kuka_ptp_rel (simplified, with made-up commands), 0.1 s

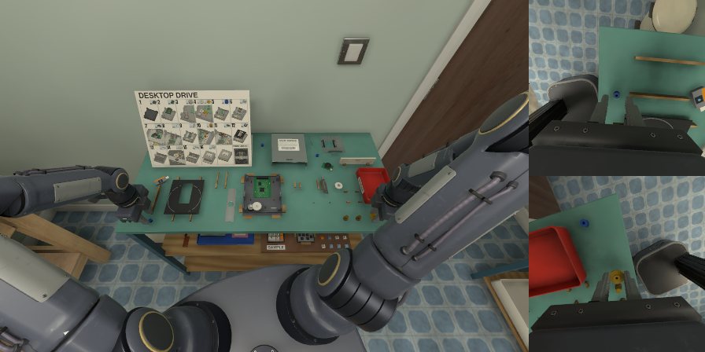R joints 45 19 -10 120 -19 26 -103, 252 -467 44, 1 0 -100, -91 42 -1, 25. L joints 23 39 14 104 -44 43 -83, 453 292 38, 0 0 -100, 97 -25 0, 30. Torso joints 541. Base. Head -15 54. Camera 43 -19 724, 56 -15 -81, -26 -97 0

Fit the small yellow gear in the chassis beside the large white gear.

R: PTP_REL {A1 -2.28, A2 -1.38, A3 -0.17, A4 0.99, A5 -0.95, A6 0.98, A7 2.64}
R: GRIP(0.5)
